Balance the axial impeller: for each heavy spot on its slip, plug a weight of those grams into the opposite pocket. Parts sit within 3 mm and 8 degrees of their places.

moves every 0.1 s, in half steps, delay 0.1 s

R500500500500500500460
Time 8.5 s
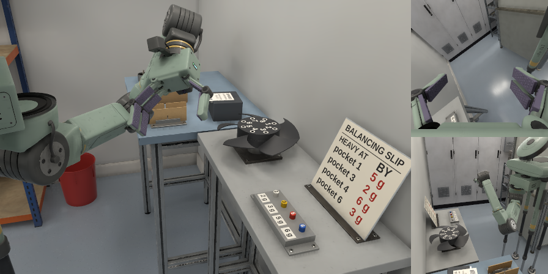C527 R484563388494555417410533529120e449598483

R502500501500496500460
R506502502499492502460
R512502503499484504460
R515502504497474505465
R519504505497468505500
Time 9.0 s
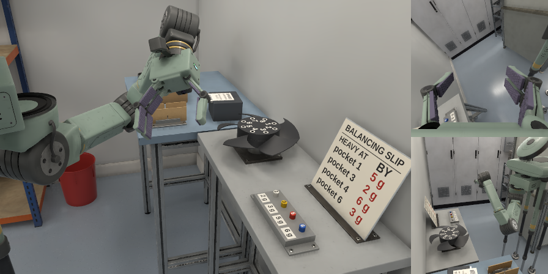C527 R486564389500554416407532521097e447598484

R521504506497466505500
R525504507497464505500
R525504507496462507500
R523504506498462508500
R523504506498462506500
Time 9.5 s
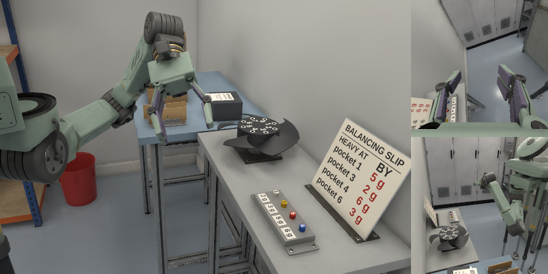C527 R493565390527553419404525485075e434595489

R523504508497464505500
R523504508496464507500
R525504509496462507500
R525506507497462505500
R523506508497462505500
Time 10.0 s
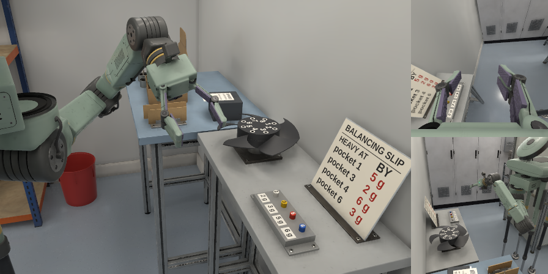C527 R500566392550553431414519452075e423587491

R523504508496464507500
R523504508496464507500
R523504508497462505500
R523504508498462506500
R523504508498464508500
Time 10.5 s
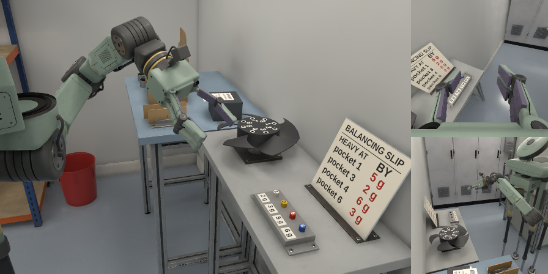C527 R505567394566554448432513428075e415575491

R523506508496462507500
R523504508497462505500
R521504508497462505500
R521506508496464507500e501426471
R520506510496464507500e528450479
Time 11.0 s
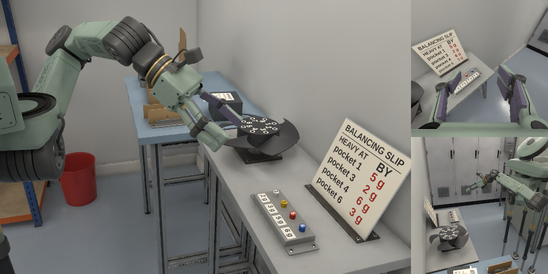C527 R512569397577558473463506407075e410550484

R522504510496462507500e556468486
R523504508497462505500e570478486
R523504508498462506500e577480483
R521504508498462508500e580484480
R521504508496462507500e581486476
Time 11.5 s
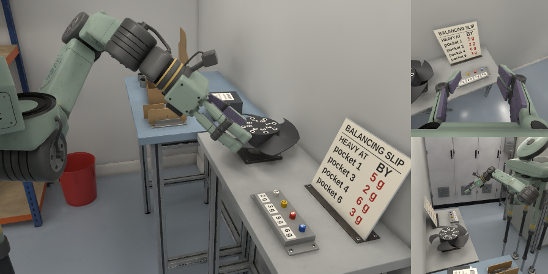C527 R517570399578562496493502400075e424544480

R519506507497464505500e577490475
R519504507498468506500e569490475
R515504506498472506500e556492476
R510502503499480504500e538494481
R506502502499488502500e523498490
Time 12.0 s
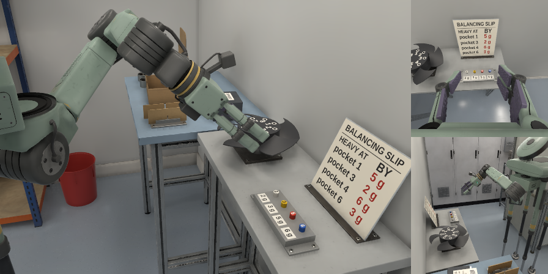C527 R522571401572567518524500403075e445541473

hold
hold
R502502501500500500460
R510512501499498502460e520516501
R520528501499496504460e542532499
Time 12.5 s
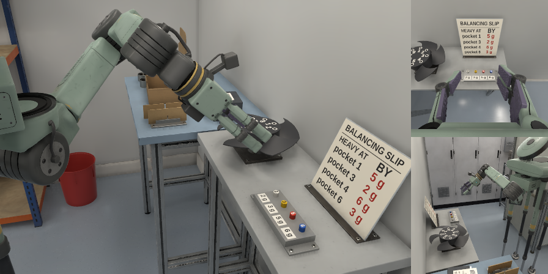C527 R523572401571567519527500404072e447542473

R537548502498492506460e552534493
R549566503496488507462e565550488
R555580502495484509500e568552485
R560590501495484509500e561542481
R557590503497484510500e551532479
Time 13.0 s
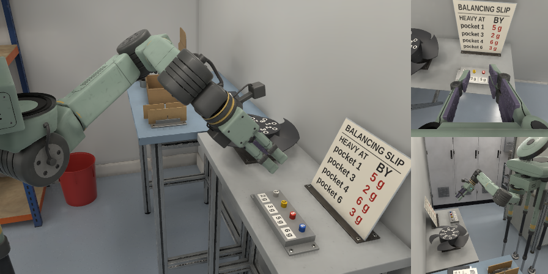C527 R534588401564573524536499407035e460552471

R555590502495484509500
R553588502495486509500
R547580502495488509500
R535560501497490505500
R522540502497492503500
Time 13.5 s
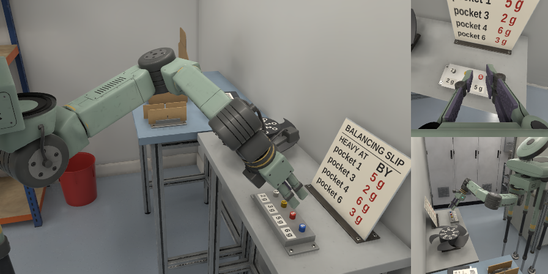C527 R548610402554579530548500412027e473561465

R510520501
hold
hold
hold
hold
R500516500
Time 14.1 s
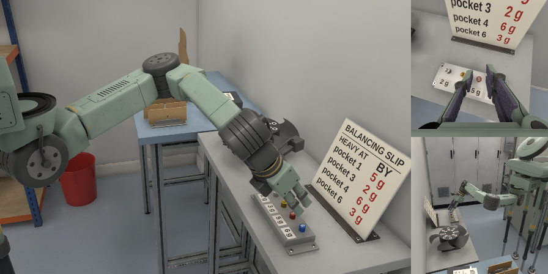C527 R550614402553579530550500414027e476564463

R501532502
R502534501
R500526500
R498514499
hold
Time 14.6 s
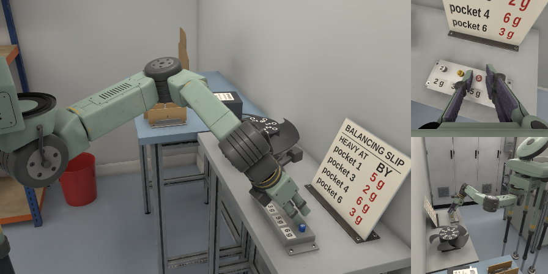C527 R550620402553579530550499414027e476567464

hold
R500502500
R500498500
hold
hold
R500498500502500501473
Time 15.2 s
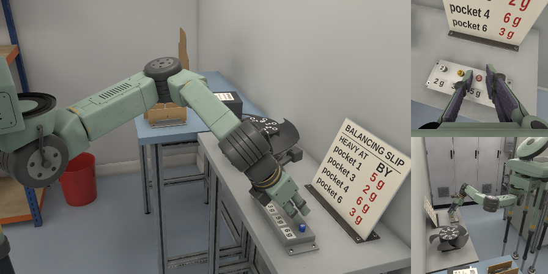C527 R550620402553579530550499414027e476567464

hold
hold
hold
hold
hold
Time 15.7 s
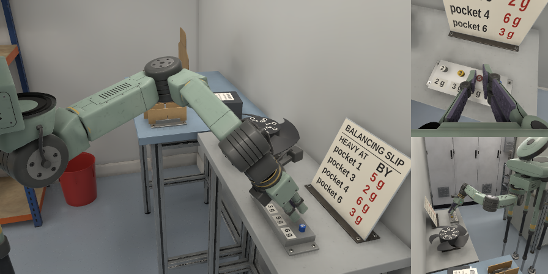C527 R550620402553579531550500414013e476567463

hold
hold
hold
hold
R500490500
